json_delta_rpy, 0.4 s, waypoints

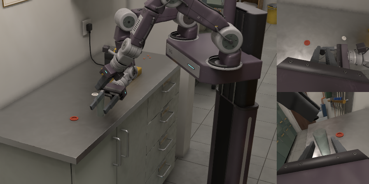R 523 -37 42, 73 60 -34, 63 -77 -1, 60. L 514 -44 146, 34 -53 -78, -84 -55 0, 21. Camera 961 1594 877, -32 -85 -41, -94 35 2

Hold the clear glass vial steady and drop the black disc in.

{"right": {"position": {"x": 0.3, "y": -0.7, "z": 0.9}, "rotation": {"roll": -0.2, "pitch": -0.1, "yaw": 0.0}, "grip": 0.37}, "left": {"position": {"x": 0.0, "y": 0.0, "z": -6.0}, "rotation": {"roll": 0.1, "pitch": 0.2, "yaw": 0.6}, "grip": 0.14}}
